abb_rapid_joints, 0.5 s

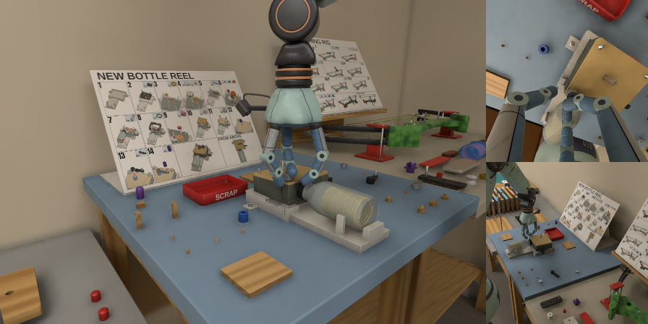R joints -34 18 117 -6 40 129, 337 236 79, -1 0 -100, -2 -100 0, 19, tips 0 -25 146, -2 2 134, -21 12 147. Torso joints 283. Base. Camera -22 610 243, 77 -58 -26, -60 -80 -1
MoveAbsJ [-33.7,17.9,117.0,-5.8,39.5,129.2], vmax, fine, tool0;
g_MoveTo 19.0;
Set_thumb [0.0,-25.3,146.4];
Set_index [-1.6,1.8,133.7];
Set_middle [-21.4,12.4,146.8];
Set_torso [282.6];
Set_base [0.0,0.0,0.0];

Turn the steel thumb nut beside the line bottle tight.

MoveAbsJ [-33.0,18.5,116.4,-5.7,39.2,128.5], vmax, fine, tool0;
g_MoveTo 23.1;
Set_thumb [0.0,-25.0,146.8];
Set_index [7.1,2.9,140.2];
Set_middle [-21.6,12.7,147.0];
Set_base [0.5,-0.2,0.0];
